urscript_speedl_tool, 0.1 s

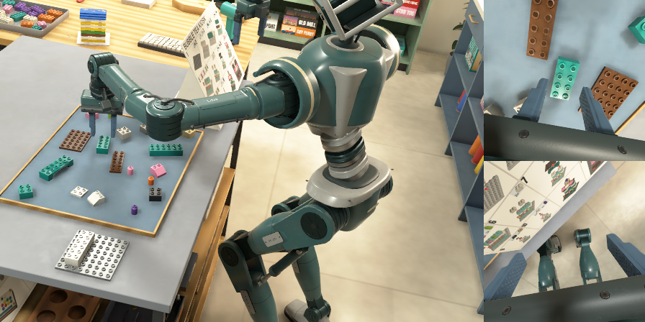R 119 730 1771, 0 100 0, 67 0 74, 110. L -275 916 1402, 1 100 0, -100 1 -6, 44. Base. Camera 979, 7 57 82, 99 -13 0

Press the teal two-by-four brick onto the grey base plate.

speedl(in_tool([0.000, 0.000, 0.000, 0.00, 0.00, 0.00]), a=5) # right
rq_move(0) # right
speedl(in_tool([-0.001, -0.005, 0.040, 0.00, 0.00, 0.00]), a=5) # left
rq_move(152) # left
set_base([0.000, 0.000, 0.00])
